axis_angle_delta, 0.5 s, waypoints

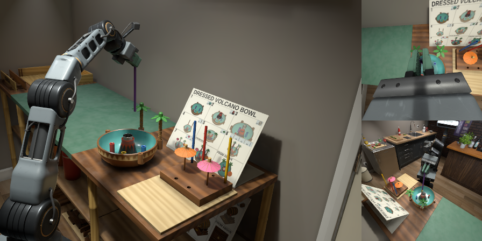R 639 99 417, 78 -16 -61, -20 -98 0, 9. Base. Camera -345 -635 668, 82 43 -37, 49 -87 6

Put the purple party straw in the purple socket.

position: 3.0 4.0 -13.5; rotation: -0.05 0.02 1.00 4.0; gripper: 0.6
base: 0.0 0.0 0.0
